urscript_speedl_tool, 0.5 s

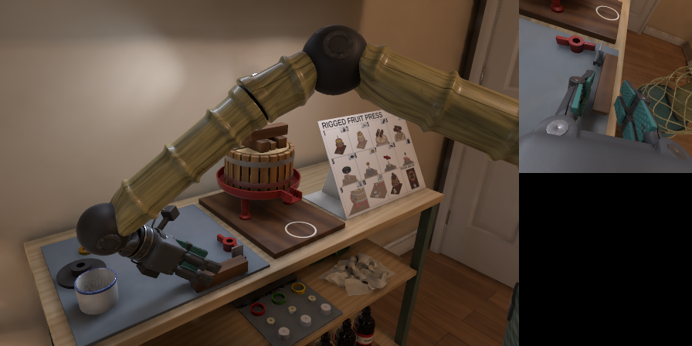R -107 475 653, 62 64 46, 60 0 -80, 46. Camera 1274, 1 37 93, 100 -3 0

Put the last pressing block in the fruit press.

speedl(in_tool([-0.008, 0.001, 0.012, 0.00, 0.00, 0.00]), a=5)
rq_move(210)
